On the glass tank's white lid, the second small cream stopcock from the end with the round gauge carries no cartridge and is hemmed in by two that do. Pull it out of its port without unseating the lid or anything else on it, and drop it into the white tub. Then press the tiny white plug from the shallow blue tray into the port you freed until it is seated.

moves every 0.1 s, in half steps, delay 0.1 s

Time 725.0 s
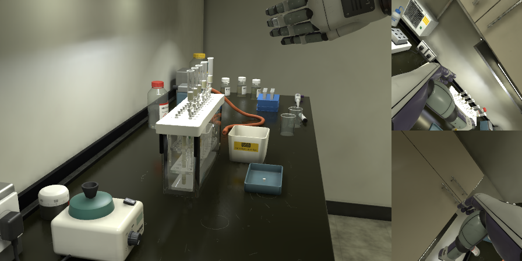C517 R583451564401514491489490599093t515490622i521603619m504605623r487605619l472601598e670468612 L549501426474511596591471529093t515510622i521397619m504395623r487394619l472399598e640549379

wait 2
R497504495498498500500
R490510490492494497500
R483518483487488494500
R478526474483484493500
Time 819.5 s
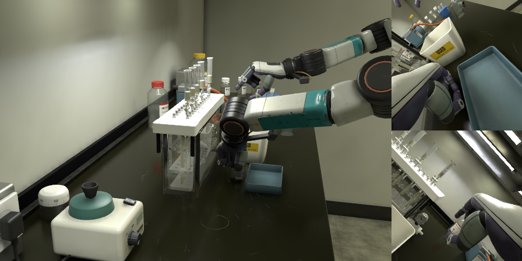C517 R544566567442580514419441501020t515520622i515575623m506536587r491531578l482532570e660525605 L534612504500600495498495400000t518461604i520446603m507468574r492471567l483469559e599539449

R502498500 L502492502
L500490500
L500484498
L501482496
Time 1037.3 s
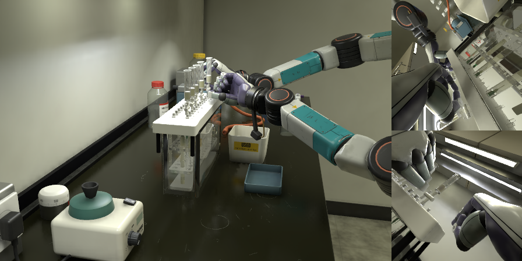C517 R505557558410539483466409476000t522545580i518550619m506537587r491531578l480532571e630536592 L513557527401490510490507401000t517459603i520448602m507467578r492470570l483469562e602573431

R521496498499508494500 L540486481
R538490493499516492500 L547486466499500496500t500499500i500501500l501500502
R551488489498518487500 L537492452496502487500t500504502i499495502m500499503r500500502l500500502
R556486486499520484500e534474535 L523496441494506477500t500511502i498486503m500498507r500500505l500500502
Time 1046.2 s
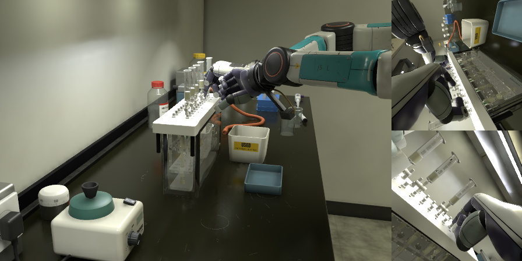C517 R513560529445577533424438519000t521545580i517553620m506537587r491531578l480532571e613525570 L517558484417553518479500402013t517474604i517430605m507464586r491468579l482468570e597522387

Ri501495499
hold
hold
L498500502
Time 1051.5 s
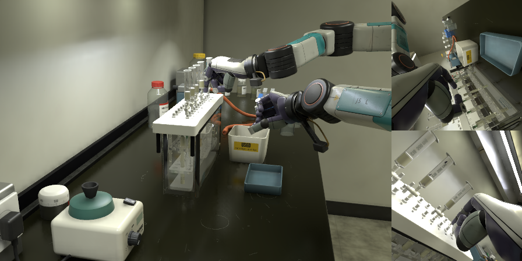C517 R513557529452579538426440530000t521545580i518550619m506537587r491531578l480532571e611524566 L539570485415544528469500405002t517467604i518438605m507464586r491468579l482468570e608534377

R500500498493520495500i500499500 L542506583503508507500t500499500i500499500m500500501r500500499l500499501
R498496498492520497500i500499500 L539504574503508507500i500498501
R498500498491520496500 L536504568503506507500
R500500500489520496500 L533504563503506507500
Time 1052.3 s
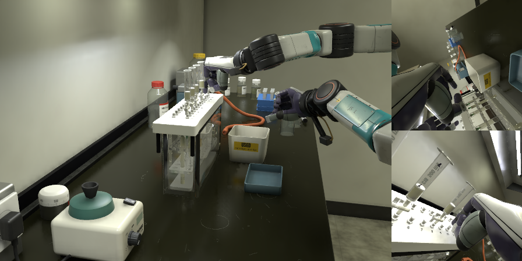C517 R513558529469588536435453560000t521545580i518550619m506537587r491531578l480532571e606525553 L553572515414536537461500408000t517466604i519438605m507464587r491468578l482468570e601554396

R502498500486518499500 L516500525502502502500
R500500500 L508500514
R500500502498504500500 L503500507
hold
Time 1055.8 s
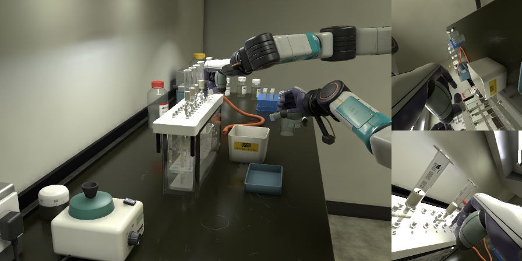C517 R513560528472590532442457570000t521545580i517552620m506537587r491531578l480532571e605527548 L557572519414534538460500408000t517466604i519438605m507464587r491468578l482468570e601558400

hold
hold
Ri501495499 L500500502
hold
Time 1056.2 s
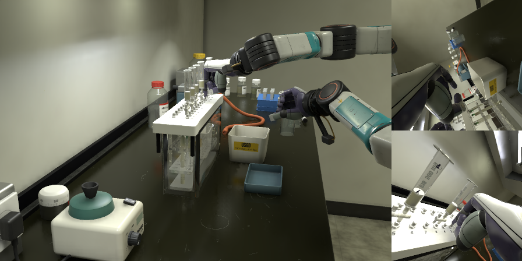C517 R513560528472590532442457570000t521545580i517551620m506537587r491531578l480532571e605526548 L556572519414534538460500409000t517466604i519438605m507464587r491468578l482468570e601558400

R500522502i501495498
R500526500
R500528500
R500530500
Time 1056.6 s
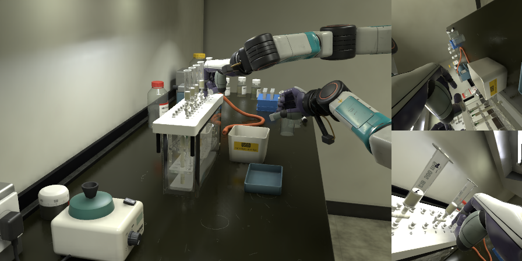C517 R513560529472590532443457570000t521545580i518551619m506537587r491531578l480532571e605526548 L556572520414534538459500409000t517466604i519438605m507464587r491468578l482468570e601558400

R498532500i501494498
R498530500
hold
Ri501492497
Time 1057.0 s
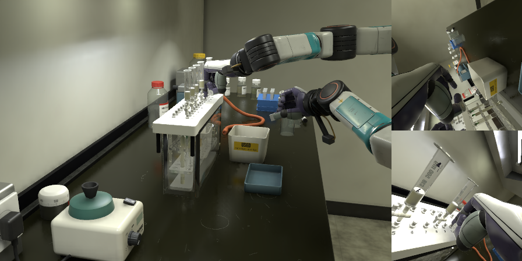C517 R513560528472590532443457570000t521545580i518551619m506537587r491531578l480532571e605526548 L556572519414534538460500409000t517466604i519438605m507464587r491468578l482468570e601558400

Ri501494497 L496502501
R500526502i501493497
R500522500
R498516500i501493497
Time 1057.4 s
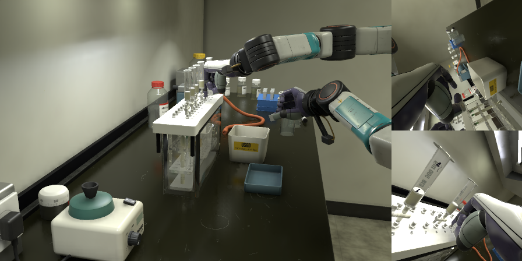C517 R513560529472590532443457570000t521545580i518549619m506537587r491531578l480532571e605526548 L556572520414534538460500409000t517466604i519438605m507464587r491468578l482468570e601558400

R500510498 L500498500
R500506498i501492497
R498500498i502491496
R501494496
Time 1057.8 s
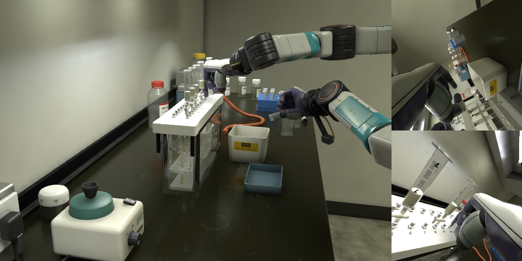C517 R513560529473591532442458570000t521545580i518547618m506537587r491531578l480532571e606526548 L556572520414534538460500409000t517466604i519438605m507464587r491468578l482468570e601558400

R501490494i502490496 L500500498
R501484496i500492496
R502480500i499504502
R504486503
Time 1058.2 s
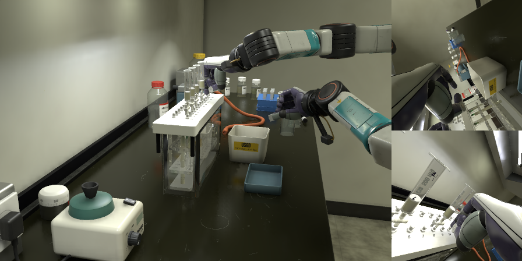C517 R513557528473591532442458570000t521544580i519543617m506537587r491531578l480532571e605525548 L556572519414534538460500409000t517466604i519438605m507464587r491468578l482468570e601558400

R504494503i499503501
Ri499503501
Ri499504501
hold
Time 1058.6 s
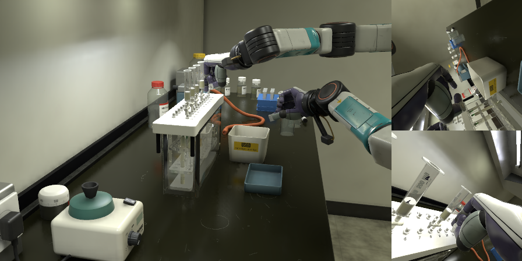C517 R513556529473591532442458570000t521545580i518548618m506537587r491531578l480532571e605524549 L556572519414534538460500409000t517466604i519438605m507464587r491468578l482468570e601558400

R503490496 L500496500501500504500
R507476493 L501488496502498509500
R510462490 L501484494504494513500
R512450490 L501482492505494515500
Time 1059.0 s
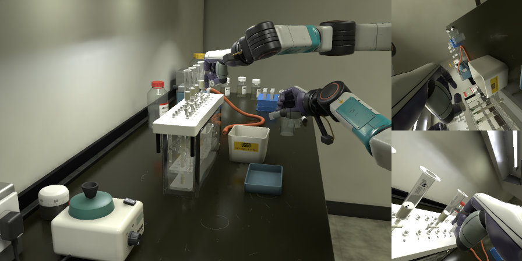C517 R514553528473591532442458570000t521545580i518550619m506537587r491531578l480532571e605523549 L556570519412530538461500408000t517466604i519438605m507464587r491468578l482468570e602559399

R510442490e498464498 L501482494505494515500
R506434491 L499482492505494515500
R501434494 L499482492506494513500
R496440497 L499484496506494513500
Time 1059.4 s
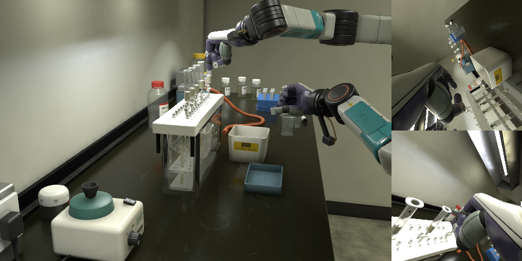C517 R516539525473591532442458570000t521545580i518550619m506537587r491531578l480532571e605516548 L555566517408518534465499406000t517466604i519438605m507464587r491468578l482468570e606564399

R493450493498498500500 L501484496505494515500
R488466486496492499500 L501482494505494515500
R484482479494488501500 L499482494505494515500
R480494476492486501500 L499484494505494515500
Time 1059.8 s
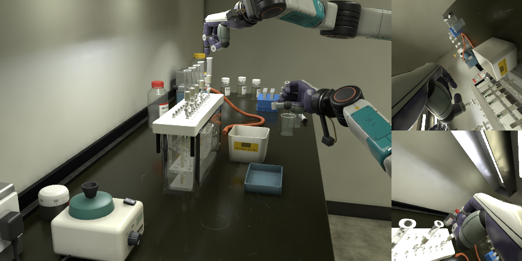C517 R513530523473592529439460568000t521545580i518550619m506537587r491531578l480532571e605510545 L555562516405507531469500405000t517466604i519438605m507464587r491468578l482468570e609569400

R481502480492486501500 L501488494504494511500
R487508483496490501500 L501492496
R494514491
R499514496498498500500
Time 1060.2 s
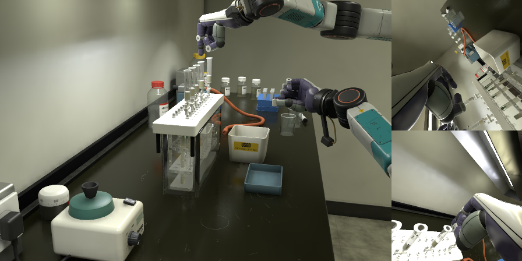C517 R510531519470593522433463565000t521545580i518550619m506537587r491531578l480532571e605511543 L555560515404500528472500404000t517466604i519438605m507464587r491468578l482468570e612573401

R500510500
hold
hold
hold
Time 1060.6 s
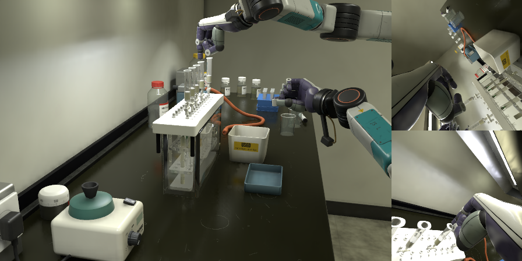C517 R509533518470593521433464565000t521545580i518550619m506537587r491531578l480532571e604512544 L555560515404500528472500404000t517466604i519438605m507464587r491468578l482468570e612573401

hold
hold
R504498503 L504498503
R504498503
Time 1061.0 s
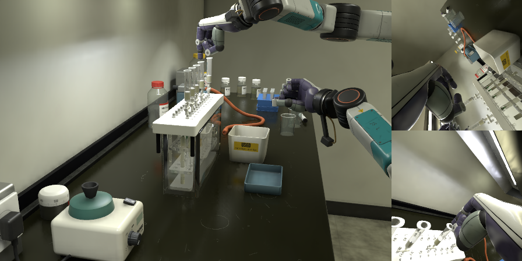C517 R510533519470593521433464565000t521545580i518550619m506537587r491531578l480532571e605512544 L555560515404500528472500404000t517466604i519438605m507464587r491468578l482468570e612573401

R500500500
hold
L502498498
R500498498
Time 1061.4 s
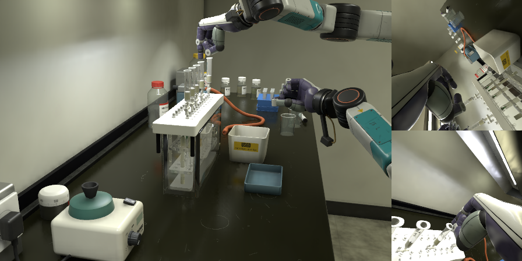C517 R510533519470593521433464565000t521545580i518550619m506537587r491531578l480532571e605512544 L555560515404500528472500404000t517466604i519438605m507464587r491468578l482468570e612573401

R500500498
hold
R502502498
R502504500
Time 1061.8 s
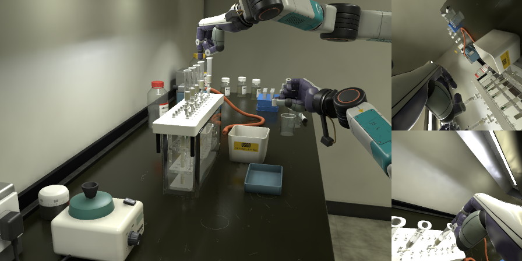C517 R509533518470593521433464565000t521545580i518550619m506537587r491531578l480532571e605512544 L555560515404500528472500404000t517466604i519438605m507464587r491468578l482468570e612573401

R502506500
R502504500
hold
R502500500
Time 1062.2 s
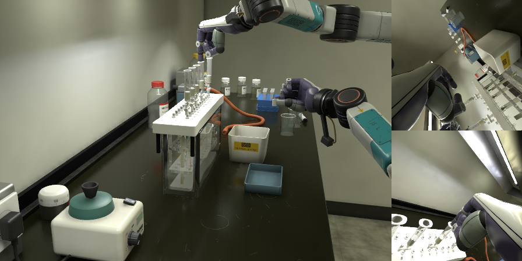C517 R510534518470593521433464565000t521545580i518550619m506537587r491531578l480532571e605513544 L555560515404500528472500404000t517466604i519438605m507464587r491468578l482468570e612573401

hold
hold
hold
R502498498i499504501 L502498500
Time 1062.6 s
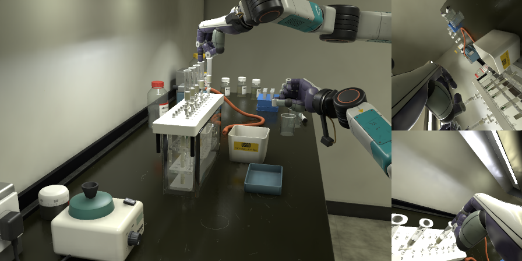C517 R510534518470593521433464565000t521545580i518550619m506537587r491531578l480532571e604513544 L555560515404500527473500404000t517466604i519438605m507464587r491468578l482468570e612573401

Ri500499500
R500504502i500499500e498494500
R502504502
R504504501i500501500
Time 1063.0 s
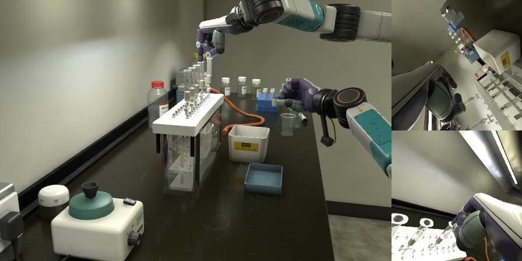C517 R510534518470593522433463565000t521545580i517551620m506537587r491531578l480532571e605512544 L555560515404500528472500404000t517466604i519438605m507464587r491468578l482468570e612573401

R502506500i500499500
R504506501i500498499
R504508499i501497499
Ri501496499
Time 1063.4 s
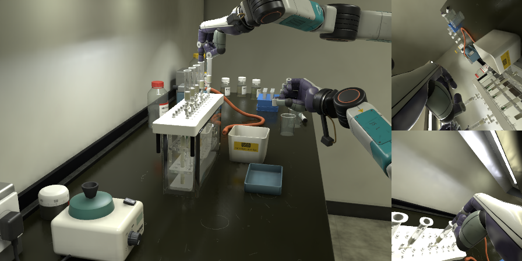C517 R510535518470593522433463565000t521545580i517552620m506537587r491531578l480532571e605512545 L555560515404500528472500404000t517466604i519438605m507464587r491468578l482468570e612573401

R502508498
Ri500495498
hold
hold
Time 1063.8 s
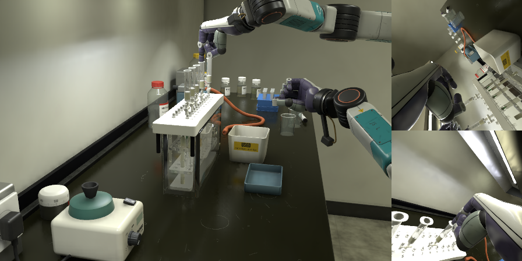C517 R511535518470593522433463565000t521545580i517552620m506537587r491531578l480532571e605512545 L555560515404500528472500404000t517466604i519438605m507464587r491468578l482468570e612573401

Ri501494498
R502508498
R503510496i501494498
R503510496i501493498
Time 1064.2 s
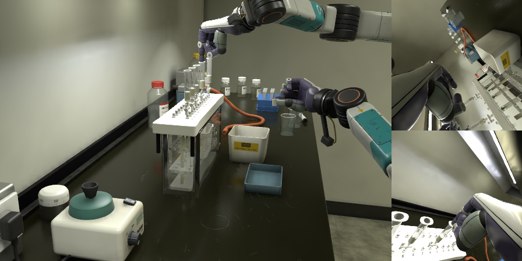C517 R511535518469593522433463565000t521545580i517552620m506537587r491531578l480532571e605512545 L555560515404500528472500404000t517466604i519438605m507464587r491468578l482468570e612573401

R505512497
R504514499500500498500
R498514500 L498500500
Ri501495498 L498500500
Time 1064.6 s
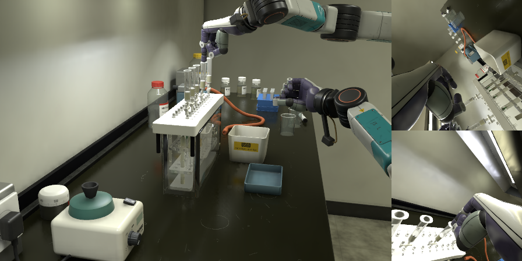C517 R512534518469593522434462565000t521545580i518549619m506537587r491531578l480532571e605513545 L555560515404500528472500404000t517466604i519438605m507464587r491468578l482468570e612573401

hold
hold
R500516500i501494498
R500518500i501496498
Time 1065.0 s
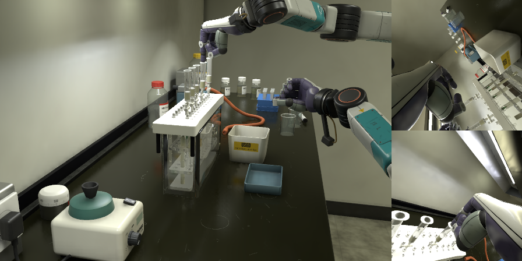C517 R511534517469593522434462565000t521545580i518549619m506537587r491531578l480532571e605512545 L555560515404500528472500404000t517466604i519438605m507464587r491468578l482468570e612573401

R499520504i501495498
R499522504
Ri500496498 L498500502
R498524502i500495498
Ri501496498
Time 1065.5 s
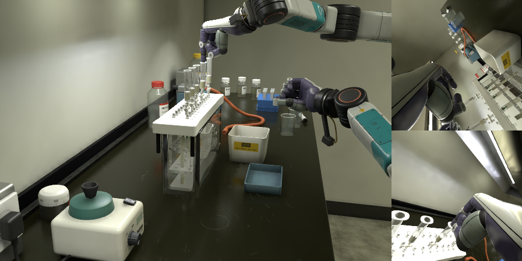C517 R511534517469592522434462565000t521545580i518549619m506537587r491531578l480532571e605513545 L555559515404500528472500404000t517466604i519438605m507464587r491468578l482468570e612573401

Ri500497498
Ri501496498
Ri500499499
R500526502i501493497
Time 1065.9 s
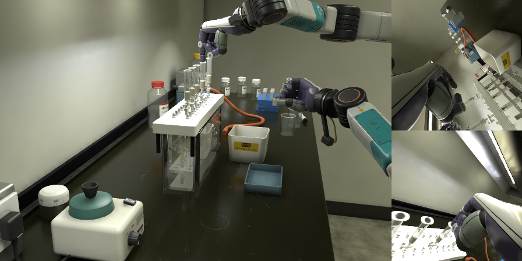C517 R511534517468592522434462565000t521545580i518550619m506537587r491531578l480532571e605513545 L555560515404500528472500404000t517466604i519438605m507464587r491468578l482468570e612573401

R497528504i502490496 L498502500
R497530506i502489496 L498502502
Ri502488495
Ri502488495
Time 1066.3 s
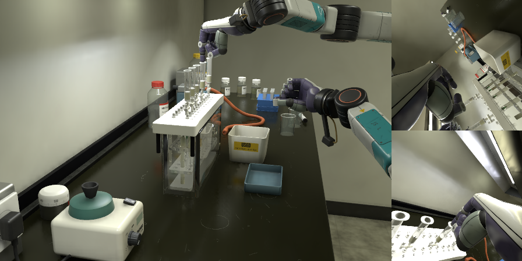C517 R511534518468592522434461565000t521545580i518549619m506537587r491531578l480532571e605513545 L555559515404500528472500404000t517466604i519438605m507464587r491468578l482468570e612573401

Ri502491496
R498532502i502491496
R498532500i502491496 L496500499
hold
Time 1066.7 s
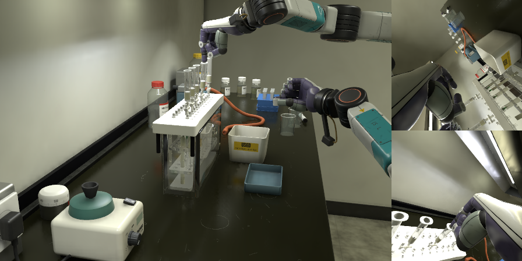C517 R511534518468592522434462565000t521545580i519542616m506537587r491531578l480532571e605513545 L555559515404500528472500404000t517466604i519438605m507464587r491468578l482468570e612573401

Ri500499500
R500518502i500499499
R497514504i500499499
R497506504
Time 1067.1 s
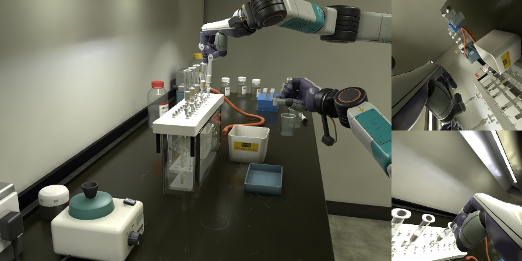C517 R511536518469593522433463565000t521544580i520539615m506537587r491531578l480532571e605513545 L555559515404500528472500404000t517466604i519438605m507464587r491468578l482468570e612573401

R500500502i500501501
R500494500i499503502 L500500500
R500492500i499503502
R502490500i499501500
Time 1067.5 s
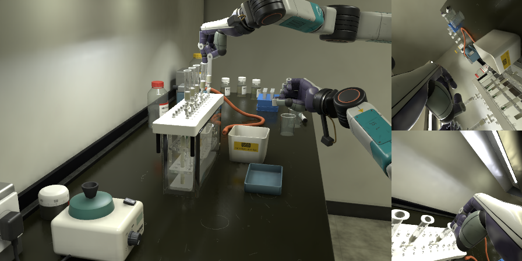C517 R511535518470593522433464565000t521544580i520540615m506537587r491531578l480532571e605513545 L555560515404500528472500404000t517466604i519438605m507464587r491468578l482468570e612573401

R502488500i500498499
R504484501i500499499 L504498501
R502488500i499503501
R498494498i499505502
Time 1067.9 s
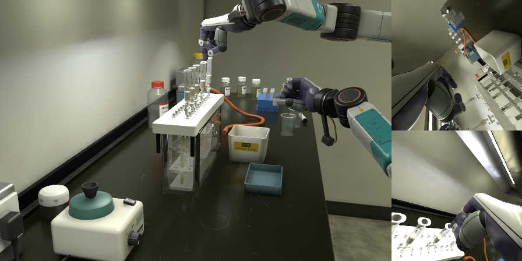C517 R511533518470593522433463565000t521544580i519541616m506537587r491531578l480532571e605512545 L555560515404500528472500404000t517466604i519438605m507464587r491468578l482468570e612573401

R498496498
Ri499503502
hold
Ri500501501
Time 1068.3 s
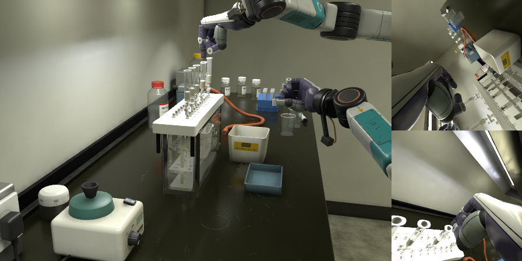C517 R511532518470593522433463565000t521545580i518546618m506537587r491531578l480532571e605511544 L555560515404500528472500404000t517466604i519438605m507464587r491468578l482468570e612573401

R502500502i500502501
hold
R502496502500498498500
R500492500497494493500
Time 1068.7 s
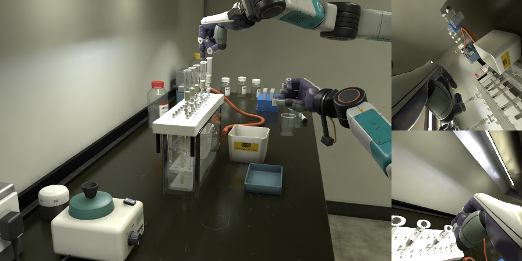C517 R511532518470593522433464565000t521545580i518549619m506537587r491531578l480532571e605511544 L555560515404500528472500404000t517466604i519438605m507464587r491468578l482468570e612573401

R500486500496488489500
R500482500495482485500
R500478500495480483500
R500478498495482481500
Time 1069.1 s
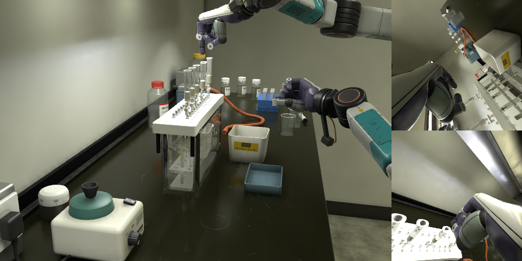C517 R511529518477596516423472558000t521545580i518549619m506537587r491531578l480532571e605509545 L555560515404500528472500404000t517466604i519438605m507464587r491468578l482468570e612573401

R501480496495482483500
R501482494495484485500
R503484494496486487500
R501488494496486487500 L500500500
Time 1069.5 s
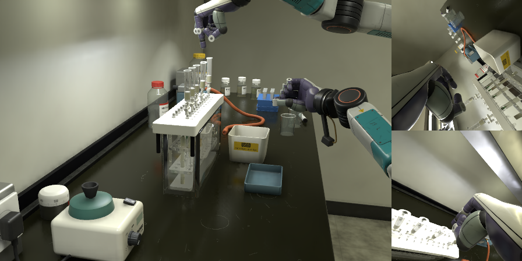C517 R511525516488599510414485548000t521545580i518549619m506537587r491531578l480532571e605505543 L555560515404500527473500404000t517466604i519438605m507464587r491468578l482468570e612573401

R498490498496488489500
R500490498498492491500e504480491
R502492498499494494500e505480495 L502498500
hold
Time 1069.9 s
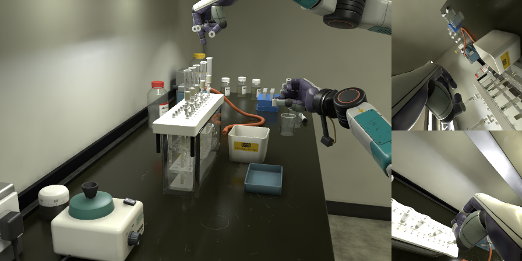C517 R511523516496600508409493541000t521545580i518549619m506537587r491531578l480532571e606502541 L555560515404500528472500404000t517466604i519438605m507464587r491468578l482468570e612573401

hold
R500500498
hold
Ri499502500
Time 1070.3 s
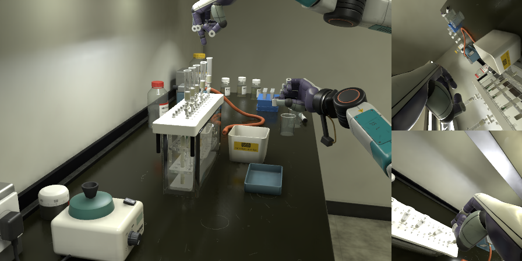C517 R511523516496600508409493540000t521545580i518549619m506537587r491531578l480532571e606501540 L555560515404500528472500404000t517466604i519438605m507464587r491468578l482468570e612573401

Rt499498511i499513503m500503507
Rt497484532i500532504m499515524l501500500
Rt495465539i504544501m498542535
Rt495453529i505535498m501562527l502500500
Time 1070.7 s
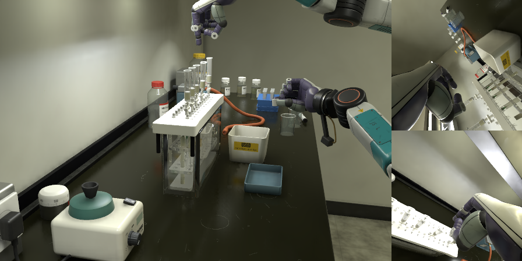C517 R511523516496600508409493541006t520538602i517572623m505545604r491531578l480532571e606501540 L555560515404500528472500404000t517466604i519438605m507464587r491468578l482468570e612573401

Rt497462512i506524496m501546513
Rt498476501m502529500
hold
hold
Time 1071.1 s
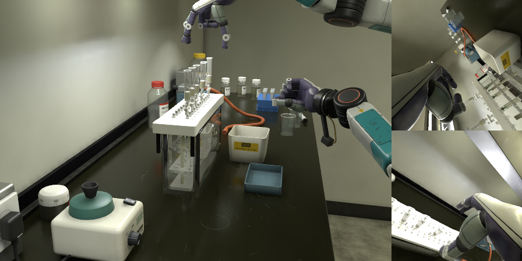C517 R511523516496600508409493540093t515493622i524603619m506602623r491531578l481532571e606501540 L555560515404500528472500404000t517466604i519438605m507464587r491468578l482468570e612573401

R500506500t500503500i500497501m500498500
R500512500t500508500i500494502m500493500
R502518502t500510500i500491502m500490500
R502522502t500511500i500490502m500489500 L502498500
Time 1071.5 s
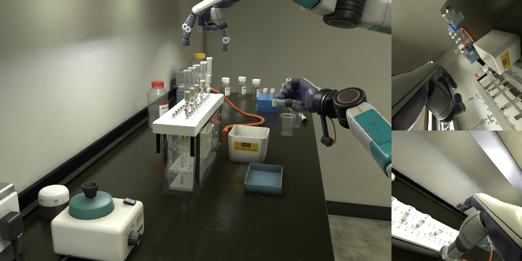C517 R511525516496600508409493541088t515496622i524599621m506600623r491531578l481532571e606502541 L555560515404500528472500404000t517466604i519438605m507464587r491468578l482468570e612573401

R500528502t500511500i500491502m500489500
R498530500t500511500i500492501m500489500
R498528502t500509500i500491501m500489500
R500526502t500507500i500490500m500489500
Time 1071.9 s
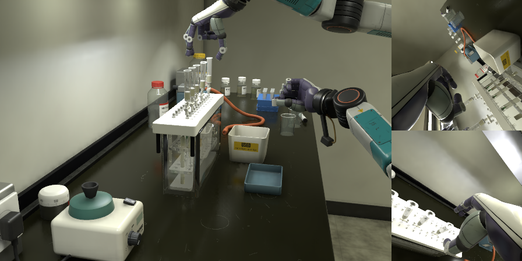C517 R511531516496600508409493540062t515510622i524587623m506586623r491531578l481532571e605505543 L555560515404500528472500404000t517466604i519438605m507464587r491468578l482468570e612573401

R502524502t500505500i500490500m500489500
R502522502t500505500i500489500m500490500
R502518502t500506500i500495500m500495500
R500514502t500507500i500495500m500497500
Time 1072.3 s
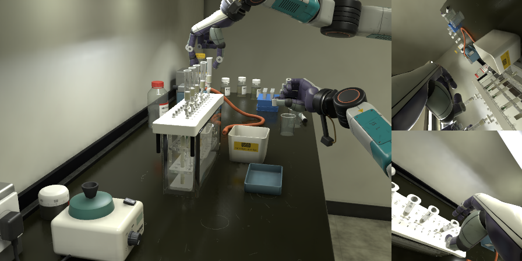C517 R511537517496600508409493540041t515517622i524574623m506572623r491531578l481532571e605509545 L555560515404500528472500404000t517466604i519438605m507464587r491468578l482468570e612573401

R500514502t500507500i500496500
R500512502t501507498i499492499m500493498r500500499l501500499
R502510502t500499500i500499500m500499500r501500500l501501500
R502506500t500501500i500501500r500500501
